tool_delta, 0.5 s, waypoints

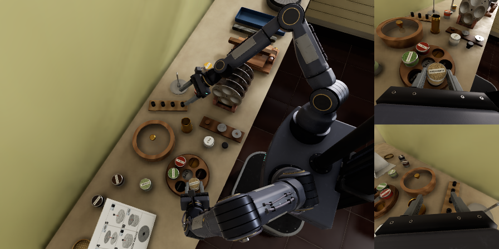R -74 978 618, -80 54 -26, -31 0 95, 71. L -36 1059 218, -4 61 79, 100 0 5, 48. Base. Camera 1138, -6 90 43, 100 6 0

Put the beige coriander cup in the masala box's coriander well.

R500500500 L485499512500500500490 B500500500
